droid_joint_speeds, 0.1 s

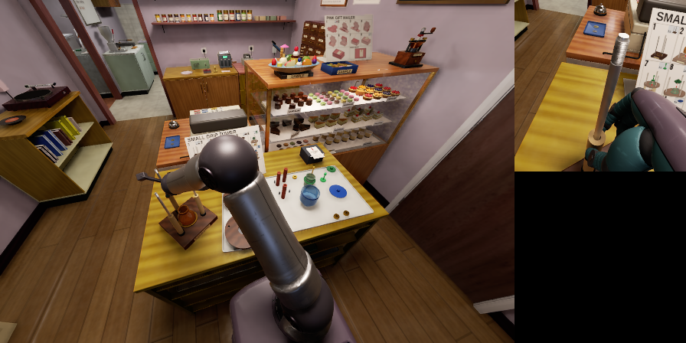R joints -31 37 5 92 -65 15 115, 592 356 179, 10 45 -89, 97 -22 -1, 7, tips 16 32 124, 16 63 125, 7 45 62, -10 43 56, -22 41 51. Torso joints 705. Base. Camera 21 131 774, 68 -22 -70, -30 -95 0

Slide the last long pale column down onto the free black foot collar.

[-0.06, 0.03, -0.08, 0.01, -0.05, -0.05, 0.09, 1.00, -0.010, -0.060, 0.020, -0.010, 0.054, 0.021, 0.000, 0.000, 0.000, 0.000, 0.000, 0.000, 0.000, 0.000, 0.000, 0.000, 0.000, 0.000, 0.00]
